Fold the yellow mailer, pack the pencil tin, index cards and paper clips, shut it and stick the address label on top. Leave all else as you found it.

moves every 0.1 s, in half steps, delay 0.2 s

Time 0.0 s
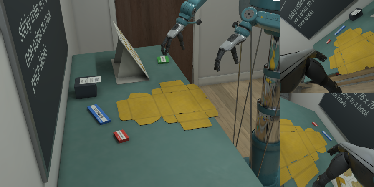C527 R538638645500600500413500450096t515488623i521606624m504606625e606559703 L589633574500600500587500550096t515512623i521394624m504394625e669586541

hold
B497499495
B489497482
B479494466
B469492451
B462491441
B459491435
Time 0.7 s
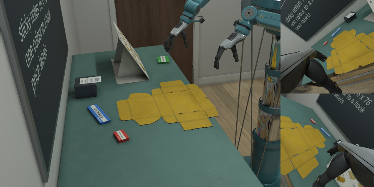C527 R546639657500600500410501457096t515488623i521606624m504606625e615559709 L592633583500600500590500543096t515512623i521394624m504394625e669586543

B459491435
B462491439
B468492448
B476494461
B486496477
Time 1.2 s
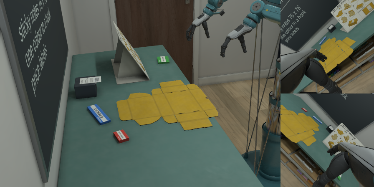C527 R585638699500600500402500481096t515488623i521606624m504606625e667559731 L610633615500600500598500519096t515512623i521394624m504394625e674586558

hold
hold
hold
hold
hold
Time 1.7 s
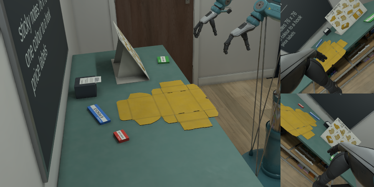C527 R591638704500600500401500485096t515488623i521606624m504606625e676559733 L613633619500600500599500515096t515512623i521394624m504394625e675586560

hold
hold
hold
Lt502499500i500498499
Lt527482502i501494497m500494499
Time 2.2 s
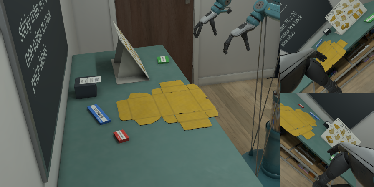C527 R591638704500600500401500485096t515488623i521606624m504606625e675559733 L613633619500600500599500515096t515512623i521394624m504394625e675586560

Lt554452492i503477487m500480496
Lt557424473i505467478m500466488
Lt526410455i505467474m500466484
Lt490426458i503478480m500478485
Li501490490m500489491
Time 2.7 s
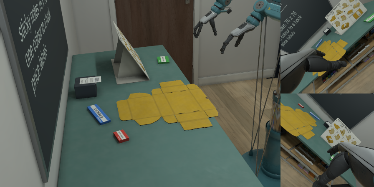C527 R591638704500600500401500485096t515488623i521606624m504606625e675559733 L613633619500600500599500515072t576456610i524372612m504367618e675586560

Lt482482490i501495494m500492492
Lt491494497
Rt502501500i500501499
Rt527518502i501506497m500506499 Li500497496
Rt554548492i503523488m500519496 Li500497496
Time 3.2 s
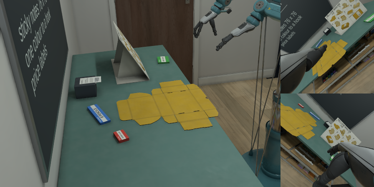C527 R591638704500600500401500485096t515488623i521606624m504606625e675559733 L613633620500600500599500515029t557397575i527358600m504347603e675586560

Rt557576473i504530481m500534487 Lt500499499
Rt526590455i504527480m500534484
Rt491574457i503515486m500527482
Rt478544473
Rt482519488i501505494m500507493 Lt501500500
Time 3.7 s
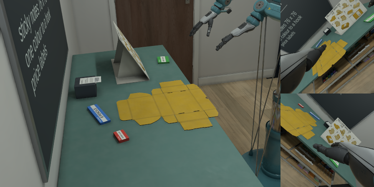C527 R591638704500600500401500485043t575585585i526638603m504646609e675559733 L613633619500600500599500515029t556396574i526358599m504347602e675586560

Rt492506497
R498500493500498500500t496503499 L495502494500502500500
R492502479499494502500 L487504481501506503500
R482506457498490506500t498500501 L474508461502512507500t498500501
R471508432495484509500t499500500 L461514436501518511500
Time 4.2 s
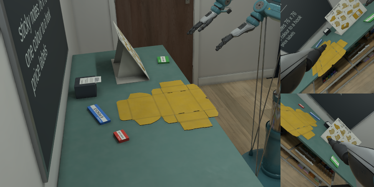C527 R591639703500600500401500484029t557604574i527643597m504653602e675559733 L612634619500600500599500514029t557396574i526358599m504347602e675586559

R464510414495480511500 L450518418500524513500
R461512404494478513500 L444520411502526515500
R459512402494476513500 L440520408504526516500e480474402
R459512402494476513500 L441522406504526516500e479468406
R459512402494476513500 L441522406504528516500e480464416
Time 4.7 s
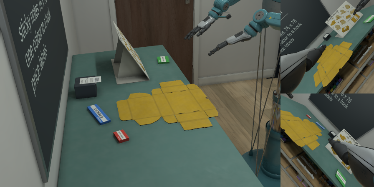C527 R581642680491599495407489466029t555604574i527643597m504653602e666569724 L598638598488599503599512493029t555396575i526358599m504347602e671583536

R460512400494476513500 L442520409502528515500e482462430
R459512402494476513500 L442520409502526515500e479462439
R457512401494476513500 L442520409504526516500
R457512403492476512500 L440520408504528516500
R459512402492476512500 L438520408504528516500
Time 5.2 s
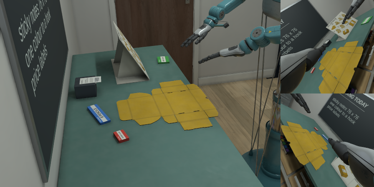C527 R570645654481597487418477447029t556604574i527643597m504653602e652575712 L583644574476597509592526469029t555396575i526358599m504347602e666573518

R459514402494476513500 L440522408502526515500
R460514400494476513500 L444520411502526515500
R461512402494476513500 L449518421502524513500
R462512407495476511500 L462514440503518509500
R465512418495480509500 L476508461500512506500
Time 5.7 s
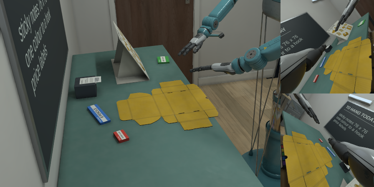C527 R560648630475594477433466434029t556604574i527643597m504653602e635574700 L568648553466593517579537451029t555396575i526358599m504347602e657568516

R470508441496484507500 L491504482
R483504461498490506500 L499502496500500500500
R493500483
R501502496500498500500 L500500500
hold
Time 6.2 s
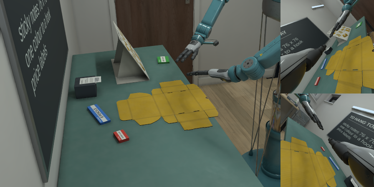C527 R552650613472591470446459427029t556604574i527643597m504653602e617566678 L564650546464591520573541446029t555396575i526358599m504347602e649568523

hold
hold
hold
hold
R500500500e500506513 Le505504491
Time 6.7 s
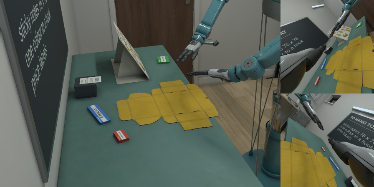C527 R552650613472591470446459426029t556604574i527643597m504653602e616566677 L564650546464591520574541446029t555396575i526358599m504347602e649568523

Re500510519
Re499512523
Re500512521 L500498500
Re501516523 Le509508478
Re502518526 Le509510478
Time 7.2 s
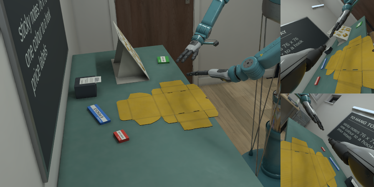C527 R552650613472591470446460426029t556604574i527643597m504653602e616568681 L564650546464591520574541446029t555396575i526358599m504347602e651569519

Re504522528 Le508510475
Re504524526 Le508510475
R500498500e506528527 L500498500e508512473
Re508532528 Le506512473
Re508534528 Le505512470
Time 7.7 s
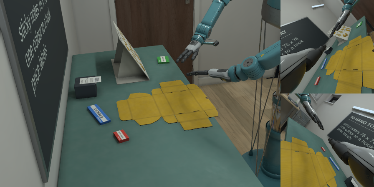C527 R552650613472591470446460426029t556604574i527643597m504653602e617573686 L564650546464591520574541446029t555396575i526358599m504347602e652571514

Re509538526 Le503512471
Re511542524 Le503512471
Re512542523 Le503512471
Re510542522 Le501510471
Re506542521 Le500510473
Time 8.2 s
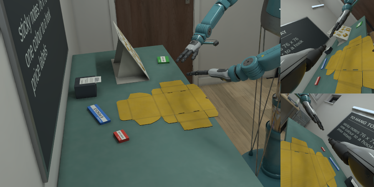C527 R552650613472591470446460426029t556604574i527643597m504653602e619582693 L564649546464591520574541446029t555396575i526358599m504347602e654575506

Re507542519 Le498510472
R500498500e505542518 Le498508474
Re503540518 Le497508476
Re500540515 Le496508478
Re498538514 Le496506478
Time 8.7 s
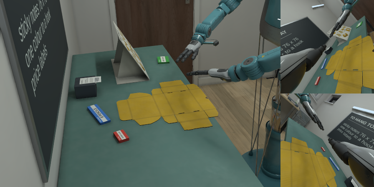C527 R552649613472591470446459426029t556604574i527643597m504653602e621593698 L564649546464591520574541446029t555396575i526358599m504347602e653577499

Re498538514 Le496506480
Re496536513 Le495506482
Re495536511 Le495504482
Re495536511 Le495504484
Re493534510 Le495504484
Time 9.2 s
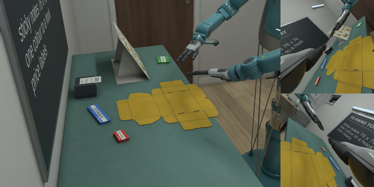C527 R552649613472591470446459426029t556604574i527643597m504653602e621605703 L564649546464591520574541446029t555396575i526358599m504347602e652579493

Re491534510 Le494504486
Re491534510 Le494504486
Re489534509 Le494502486
Re489534509 Le495502488
Re487534507 Le495502488
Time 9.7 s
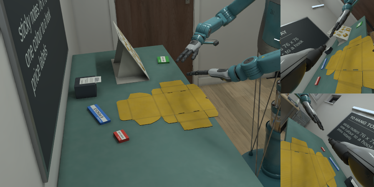C527 R552649613472591470446459426029t556604574i527643597m504653602e619613705 L564649546464591520574541446029t555396575i526358599m504347602e651580490

Re487532507 Le495502490
Re487532507 Le497502491
Re486532506 Le497504491
Re484532505 Le496504492
Re484532505 Le496502492
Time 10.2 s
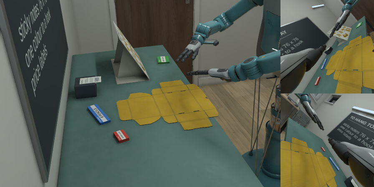C527 R552649613472591470446459426029t556604574i527643597m504653602e616621707 L564649546464591520574541446029t555396575i526358599m504347602e650581487

Re484532505 Le498502493
Re482532503 Le497504495
R500502500e482532503 Le499502496
Re482528503 Le499502497
Re485524502 L500502500e499502497
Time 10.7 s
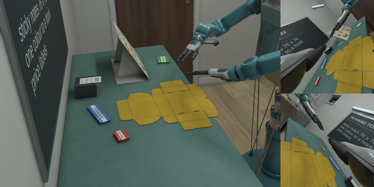C527 R552650613472591470446459426029t556604574i527643597m504653602e611632708 L564649546464591520574541446029t555396575i526358599m504347602e649582485

Re485520500 Le498502499
Re487518500 Le498502499
Re487518500 Le500502500
Re489516501 Le500502500
Re492514500 Le500502500
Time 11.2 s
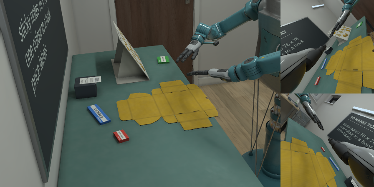C527 R552649613472591470446459426029t556604574i527643597m504653602e608636708 L564649546464591520574541446029t555396575i526358599m504347602e650583484

Re494510500 Le500500500
R500502500
Re496508501 L500502500e500500500
L500502500
hold
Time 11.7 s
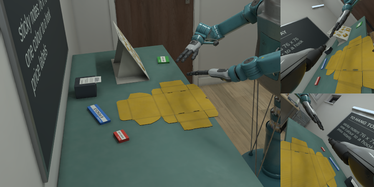C527 R552650613472591470446459426029t556604574i527643597m504653602e605639708 L564649546464591520574541446029t555396575i526358599m504347602e650583484

hold
hold
hold
hold
hold
R500502500
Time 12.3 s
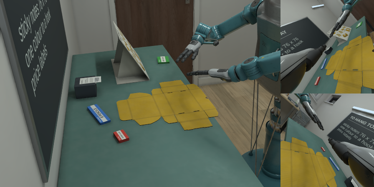C527 R552650613472591470446459426029t556604574i527643597m504653602e605640708 L564650546464591520574541446029t555396575i526358599m504347602e650583484

R500508500e498512499 L500508500e498510499
R500522500e497528497 L500522500e499524497
R498536499e497544495 L498536499e497540495
R498546499e497554495 L498546499e498554493
R498556499e499560496 L498556499e497564491
R500554500e497558497 L498554499501500498500e497564491
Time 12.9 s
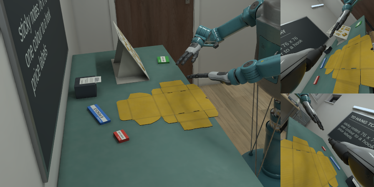C527 R552654613472591470446460426029t556604574i527643597m504653602e605645708 L564654546464591520574541446029t555396575i526358599m504347602e649588484

R500550500e495556496 L500550500e499560491
R500546500501500498500e492554498 L500546500e499556491
R500544500e492552498 L499544502e499554491
R498542499e492550498 L500542500e500552492
R500542500e492550498 L500542500e500552492
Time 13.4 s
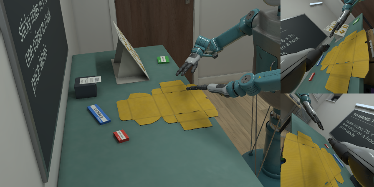C527 R552669613473592470446460426029t556604574i527643597m504653602e603663707 L564669546465592520574540446029t555396575i526358599m504347602e649607481

R500540500e492550500 L500540500e500552492
R500540500e492552500 L500540500e502556492
R500542500e492552498 L500540500e503560490
R500542500e492552498 L502542501e505562491
R502536501499500502500e490550497 L502538501e507562492
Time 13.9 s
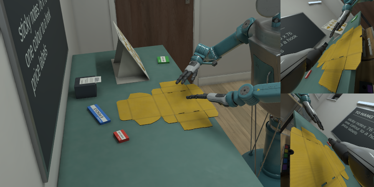C527 R552679613473592470446460426029t556604574i527643597m504653602e602674707 L564678546465592520574540446029t555396575i526358599m504347602e649618479

R502526501e485548495 L502526501499500502500e509562492
Re489530495 Le511548493
hold
R502496501
hold
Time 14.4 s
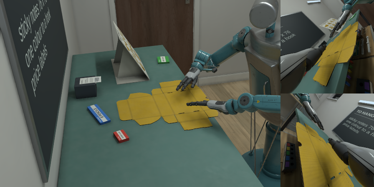C527 R552687613472591470446460426029t556604574i527643597m504653602e599686706 L564686546464591520574540446029t555396575i526358599m504347602e651633477

hold
hold
R503510482 L487504507
R507518463 L471508514
R514530435 L447512523
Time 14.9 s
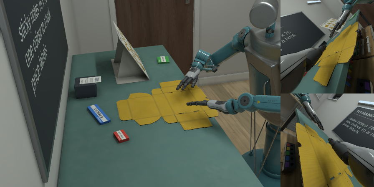C527 R552686613472591470446459426029t556604574i527643597m504653602e599686706 L564686546464591520574541446029t555396575i526358599m504347602e651633477

R518536422 L430514531
R516534428501500503500 L417516537
R512524449 L412518540
R506512475 L410518541
R502504492 L412516542
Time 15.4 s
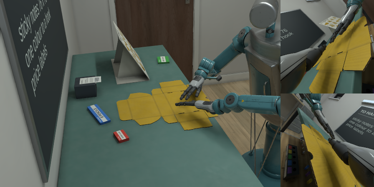C527 R555693598472591471446460426029t556604574i527643597m504653602e599693692 L550689553465591520574540446029t555396575i526358599m504347602e634634482

L415516539
R500500500 L420514534
L437512527
L457506518
L479504508
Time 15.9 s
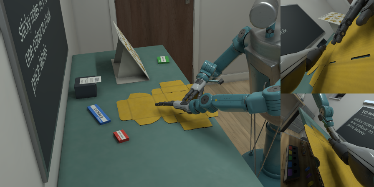C527 R556695594471591471446459426029t556604574i527643597m504653602e599694689 L526694564465592520574540446029t555396575i526358599m504347602e610636497

hold
hold
hold
R500524500 L501524498
R502544501 L503544499
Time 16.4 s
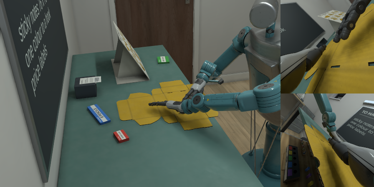C527 R556695594471591471446459426029t556604574i527643597m504653602e599694689 L522694566464591520574540446029t555396575i526358599m504347602e608636499

R502548501 L502548501
R500536500 L500534500
R500526500m501501499 L500526500i500499499
R502524501t499500501m501500500 L500526500i500504504
R508522502t501499502i500498503m501500500 L510524501i501501501m501501501
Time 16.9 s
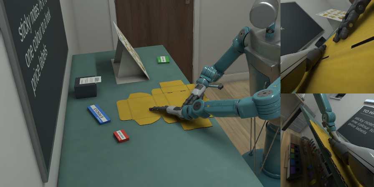C527 R556702594471591470447458427030t555604573i527645595m504655601e604696691 L522702566463591521573542446030t555396574i526356596m504346601e609645499

R520522504505500497500t499499502 L522522503t500500501i501503502m501502502
R537520507t502498502i501497504m501499501 L540522506i502502501
R553520510t503497503i502497503 L554522508t503502502i502503502m502503504
R562520511m501498502 L560520508494502498500i502502502
R560520510t504497503i502496504m501496504 L560520508i502503504m502504505
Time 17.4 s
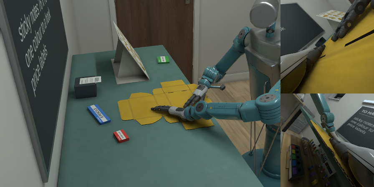C527 R560703594471590468446458427030t552606573i526646594m504656599e606698691 L525703567463590522574543447030t553394573i526355594m504345599e611648497

R548518508i502495506m501495505 L551520505
R534518506t505496504m501495505 L534520504t503503503i501504505e516506490
R518520503t506496504 L520520502t503503503i501503503e505500497
Ri501495506 Lt504503503i501503504m501505505
Rt507495503i501494506m501496505 Lt506504503i501503504
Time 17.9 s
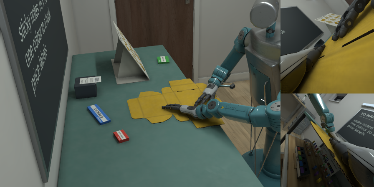C527 R572703596471590468446457428029t552606573i527645595m504655600e614701694 L537703569463590522573543447030t553394573i527355594m504345600e619652492

Rt506495504i501494507 Li501502503m501505506
Rt508495504 Lt505504503i501504505m501505506
Rt507495504i501494507m500495505 L504514499
Rt508495503m500495505 L504500499t506504503i500505506m501506506
Rt508494504m500495506 L497490489495506496500t507504502
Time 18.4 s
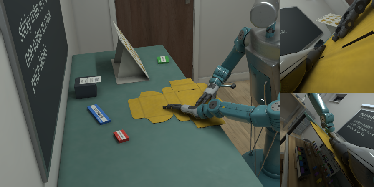C527 R573703596471590467446456428029t554605574i527644596m505654601e615701694 L538702569463590522573543447030t553395574i527355595m504346601e619651492

Rm500496505 L481488467495514494500t506503501
Rt508494503 L469488453495518494500t502501499
Rt509494503m500495506 L466486454497518495500t498498498i500502502m499503503
L465484456499514497500t496497498
Rt507495503 L465482451499512497500i500498497m499499499e459392552
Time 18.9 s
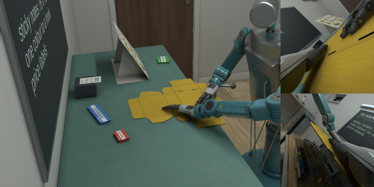C527 R573703596470590467446456428030t554604574i527644596m505654601e615701694 L535700563468592523569539439029t559399576i527360600m506350606e614634493

Rt507495503 L465484450497514495500i499496496m499496496e466428548
Rm500495505 L461482442497518495500m499495495e472468537
Rt508495503 L457484436498522493500e474500530
Rt506496503m499495505 L460488427498522493500e475528520
L470500415498518493500e483550507
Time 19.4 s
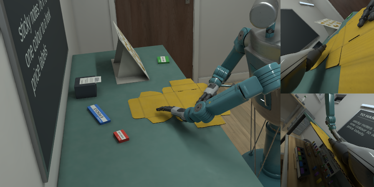C527 R573703596470590467446456428030t555603574i527644596m505654602e615701694 L526695551473592526561538431029t556396574i527356597m504348603e607619502

R502524501509500505500t507495503 L485510412499512496500e493558496
R496528501507500517500t507495503 L499520422e504554487
R489530501506500527500t506495503 L504520445e509538486
R485530500505500533500t506495503i500494505 Le504518493
R482530499504500535500 L500504494
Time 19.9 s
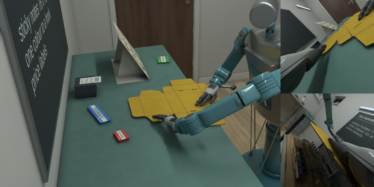C527 R572703596465587466448452429030t556603574i527644597m504653602e617702695 L521695531481594529552535422030t556396574i526356597m504347602e604630503

R481530500506500535500t505496503i500494505
R484530499506502527500t506496503i500494506 L496502511
R489528501t505496503i501495505 L492502533e497498501
Rt504497503 L487502555e499500504
Rt502498503i501495505 L486502567e494504506
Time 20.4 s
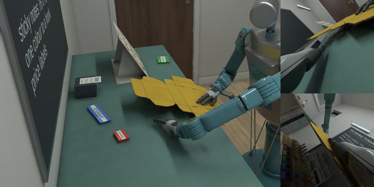C527 R568704595441571462466435432030t556603574i526643596m504653602e626704697 L521696528480594529553535423030t556396574i526356597m504347602e605632502

Rt501498503 L485500575e493504510
L487502577e487502515
Rt501497503i501496506 L486502573e483498520
Rt500498503m501496506 L487502563e483496522
R497522503511502491500t499498503i502494507 L491504543500502500500e486500519
